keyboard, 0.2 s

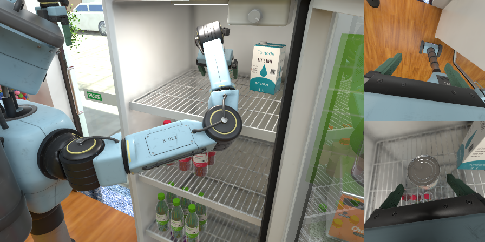R 131 272 917, 24 75 61, 93 1 -37, 110. L -476 155 1001, 0 100 0, 87 0 -48, 110. Camera 1774, -1 45 89, 100 2 0

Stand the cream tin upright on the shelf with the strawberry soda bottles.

R> d8 f11 w17
